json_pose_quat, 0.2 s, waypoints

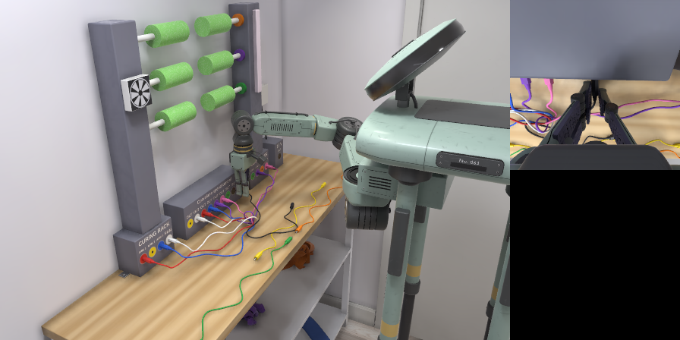R 683 -106 63, 2 -1 -100, 2 -100 1, 11. Base. Camera -66 1091 753, 46 -79 -40, -87 -49 -3
{"arm": {"position": [0.683, -0.106, 0.063], "rotation": [0.004, 1.000, 0.012, 0.010], "gripper": 0.011}, "base": [0.000, 0.000, 0.000]}

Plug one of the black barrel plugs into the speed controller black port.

{"arm": {"position": [0.686, -0.105, 0.062], "gripper": 0.000}}
